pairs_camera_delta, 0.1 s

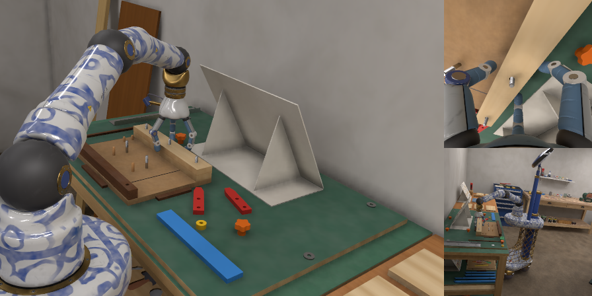R -147 -11 1345, -9 92 39, 80 -17 58, 79, tips 0 -49 146, 40 24 146, -40 24 146. Base. Camera 593, 8 -92 -39

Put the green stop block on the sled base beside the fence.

grip=-2 thumb thumb_x=+0 thumb_y=+3 thumb_z=+0 index index_x=-1 index_y=-1 index_z=+0 middle middle_x=+1 middle_y=-1 middle_z=+0
